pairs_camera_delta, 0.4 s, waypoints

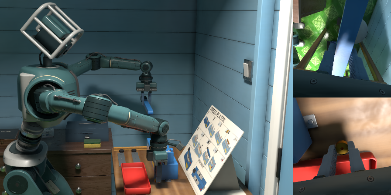R 43 316 1562, -2 98 22, 18 22 -96, 22. L -3 33 2245, -1 98 21, 99 -1 12, 25. Base. Camera 1477, 2 -98 -21

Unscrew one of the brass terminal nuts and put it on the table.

R: position x=+8 y=+21 z=+6 rotation rx=-0.1 ry=+3.3 rz=+0.3 grip=-22 | L: position x=+1 y=-1 z=-1 rotation rx=-0.2 ry=+0.0 rz=+0.3 grip=-25 | base forward=+0 left=+0 turn_left=+0.0
